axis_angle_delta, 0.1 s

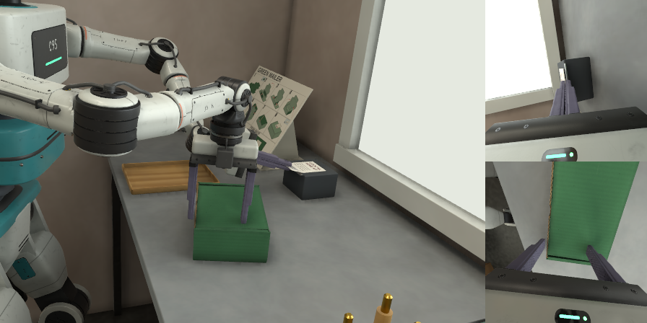R 506 -121 88, -4 0 -100, 100 -1 -4, 100. L 700 206 85, 95 15 -27, -26 -9 -96, 0. Base. Camera 473 -989 536, 8 93 -35, 99 -6 8

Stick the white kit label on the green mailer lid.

right position: -0.1 -0.2 -0.6; rotation: -0.10 0.95 -0.30 1.1; gripper: 10.0
left position: -1.2 -0.4 1.3; rotation: -0.38 0.82 -0.43 1.2; gripper: 0.0
base: 0.0 0.0 0.0
